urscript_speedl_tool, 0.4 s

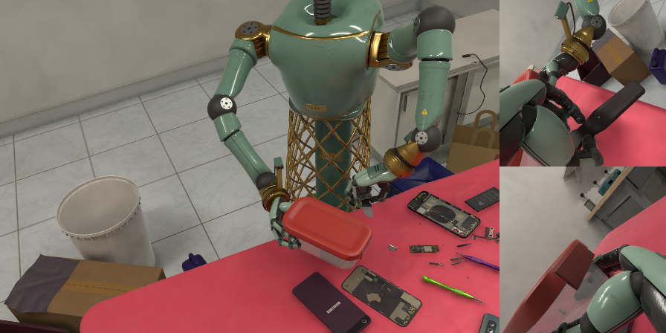R 42 716 632, 79 -13 -60, -60 0 -80, 73, tips 12 -2 105, 18 86 105, 3 82 106. L 175 726 698, -4 100 -4, 100 4 -2, 9, tips 14 -24 91, 15 -54 92, 5 -38 53. Camera 1524, -7 65 76, 99 10 0

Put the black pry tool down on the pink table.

speedl(in_tool([0.000, 0.000, 0.000, 0.00, 0.00, 0.00]), a=5) # right
rq_move(74) # right
set_thumb([0.000, 0.000, 0.000]) # right
set_index([0.000, 0.000, 0.000]) # right
set_middle([0.000, 0.000, 0.000]) # right
speedl(in_tool([-0.047, 0.073, 0.021, -0.05, 0.00, -0.69]), a=5) # left
rq_move(255) # left
set_thumb([0.000, 0.000, 0.000]) # left
set_index([0.000, 0.000, 0.000]) # left
set_middle([0.000, 0.000, 0.000]) # left
